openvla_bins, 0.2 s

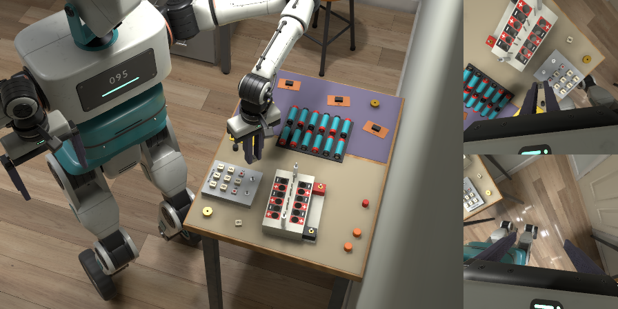R -390 51 1334, 2 60 80, -80 48 -35, 128. L 56 5 1607, 2 60 80, -87 40 -29, 17. Base. Camera 1384, -2 -60 -80

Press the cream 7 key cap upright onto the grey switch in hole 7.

128 128 128 128 128 128 255 116 132 128 128 88 76 0 128 128 128
